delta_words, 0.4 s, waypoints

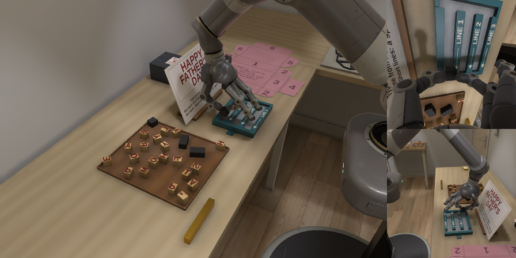R 107 643 903, 22 97 -13, 84 -26 -47, 17, tips 0 -22 158, 30 106 171, 0 18 160, -30 105 171. Camera 697, 0 63 78, 100 0 0

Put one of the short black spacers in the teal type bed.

R down 2 away 1 tipright 1 close 15t500503498i500500500m500496498r500501500
